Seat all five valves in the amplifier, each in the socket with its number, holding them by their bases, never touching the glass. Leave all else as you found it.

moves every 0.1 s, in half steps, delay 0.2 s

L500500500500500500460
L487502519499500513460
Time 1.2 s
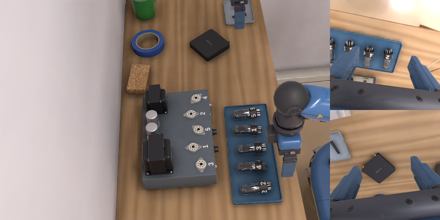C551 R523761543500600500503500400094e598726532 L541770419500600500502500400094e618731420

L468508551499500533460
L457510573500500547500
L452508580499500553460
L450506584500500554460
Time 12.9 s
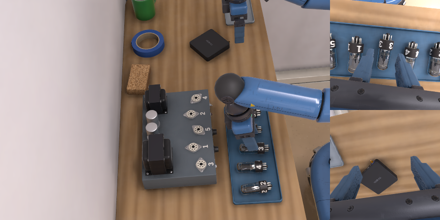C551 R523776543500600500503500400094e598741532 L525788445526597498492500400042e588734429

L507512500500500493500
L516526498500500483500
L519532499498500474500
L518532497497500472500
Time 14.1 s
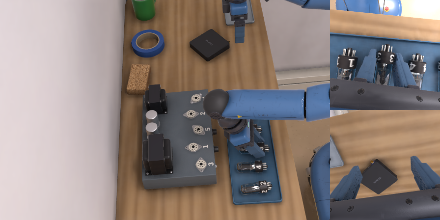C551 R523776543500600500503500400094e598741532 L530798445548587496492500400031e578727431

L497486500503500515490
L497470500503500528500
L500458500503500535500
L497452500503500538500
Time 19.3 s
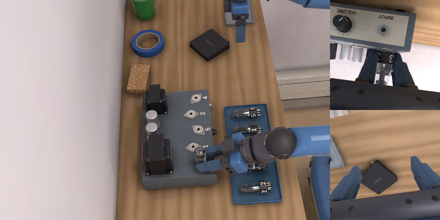C551 R523775543500600500503500400094e598741532 L487783428411545511487500401030e617745420

L501492502
L501490502
hold
L501490502501500502500
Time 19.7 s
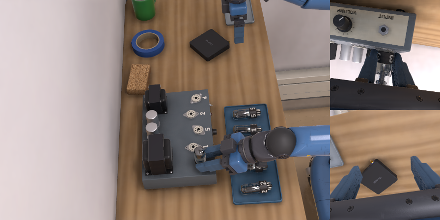C551 R522776543500600500503500400094e598741532 L487783428412546511487500401030e619745420

hold
hold
L501494502
L501496502500500500510
L501498502
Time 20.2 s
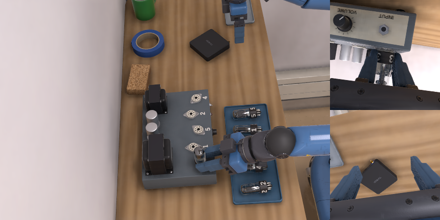C551 R522776543500600500503500400094e598741532 L487783428412546511488500401030e618745420

hold
L503498500501500502500
hold
hold
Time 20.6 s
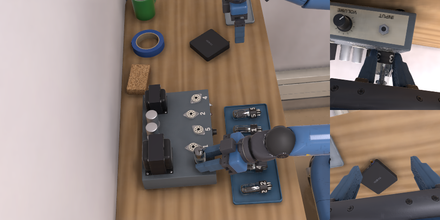C551 R523776543500600500503500400094e598741532 L487783428412546511488500401037e618745420

L504500499
L529486496498500494500
L555472494498500487500
L568466502497500472500
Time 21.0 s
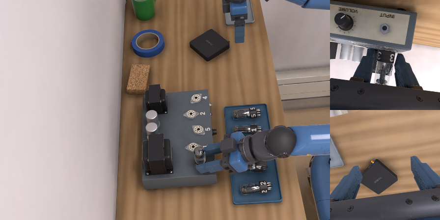C551 R523776543500600500503500400094e598741532 L487783428412546511488501401040e618745420

L571470515495500459500
L563482539495500449500
L554498560494500445468
L547506572493498443500
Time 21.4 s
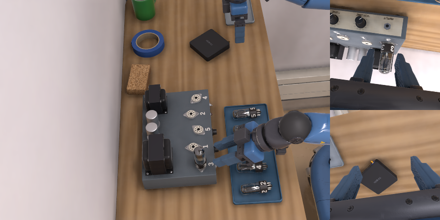C551 R523776543500600500503500400094e598741532 L501776429422562510488500401040e626746420

L545510579494498440500
L544510581494498440500
L543512580494500440500
L541518574494500440500
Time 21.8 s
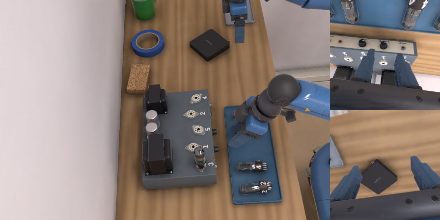C551 R523776543500600500503500400094e598741532 L512777443454589506489501401032e614744424

L535524566493498443500
L528532552494498448500
L520536535496500454500
L512524516499500471500
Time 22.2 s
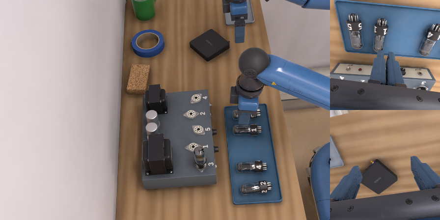C551 R523776543500600500503500400094e598741532 L520781459495600501491500400007e597738432

hold
hold
L502498499
hold
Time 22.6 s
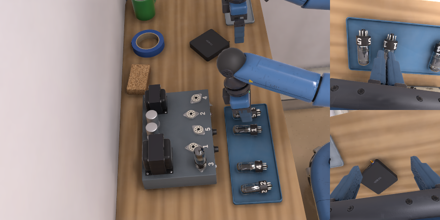C551 R522776543500600500503500400094e598741532 L523786464518598499491500400007e587733437

hold
L519508499
L538516497
L542524497
